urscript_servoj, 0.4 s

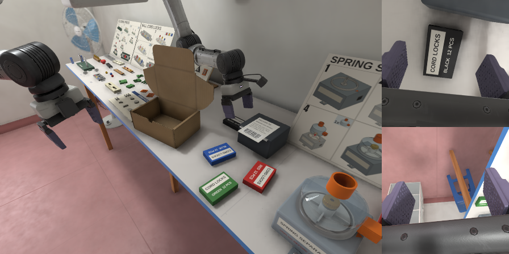R joints 24 49 -40 106 -124 83 23, 457 -299 166, 9 15 -98, -26 96 12, 94. L joints 19 6 -14 81 5 -80 15, 565 199 75, 33 1 -95, 4 -100 0, 94. Torso joints 508. Base. Camera 960 -312 446, -66 48 -58, 61 79 -5
servoj([0.4237, 0.8596, -0.6908, 1.8533, -2.1573, 1.4563, 0.3930]) # right
rq_move(0) # right
servoj([0.3295, 0.1040, -0.2462, 1.4155, 0.0931, -1.3907, 0.2649]) # left
rq_move(0) # left
set_torso([0.508])
set_base([0.000, 0.000, 0.0000])

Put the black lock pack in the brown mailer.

servoj([0.3300, 0.0943, -0.2573, 1.2730, 0.0821, -1.2551, 0.2554]) # left
rq_move(49) # left
